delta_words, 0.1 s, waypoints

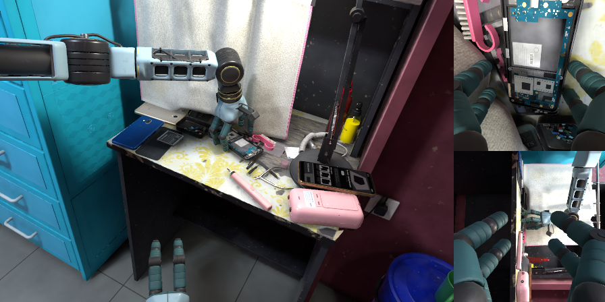R -55 513 342, -15 1 99, 0 -100 1, 46, tips 19 -31 131, 19 31 131, -19 31 131, -19 -31 131. L 70 533 765, 17 97 16, -69 23 -68, 82, tips 19 49 131, 19 -49 131, -19 -49 132, -19 50 131. Camera 560, 6 61 79, 100 -10 0

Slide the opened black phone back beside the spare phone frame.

R away 1 tipaway 1 open 1t500500500i500501500m500500500r500500500 L left 6 up 58 near 45 tipaway 0 open 1t500500500i500500500m500500500r500500500
